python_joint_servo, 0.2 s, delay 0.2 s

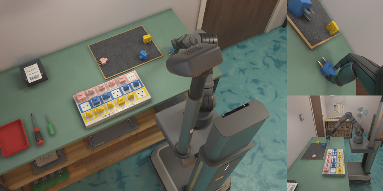R joints 31 34 13 110 42 0 -67, 531 -143 13, 0 -14 -99, 100 0 0, 6, tips 13 26 104, 13 52 105, 5 37 54. Torso joints 485. Base. Camera -456 517 1415, 48 -21 -85, -44 -90 -3
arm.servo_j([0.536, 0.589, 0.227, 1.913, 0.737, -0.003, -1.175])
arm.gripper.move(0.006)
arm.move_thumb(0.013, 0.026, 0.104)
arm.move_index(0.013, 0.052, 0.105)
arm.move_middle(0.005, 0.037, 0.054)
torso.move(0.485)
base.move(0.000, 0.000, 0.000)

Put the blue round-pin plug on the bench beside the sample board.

arm.servo_j([0.534, 0.586, 0.223, 1.914, 0.737, 0.000, -1.173])
arm.gripper.move(0.004)
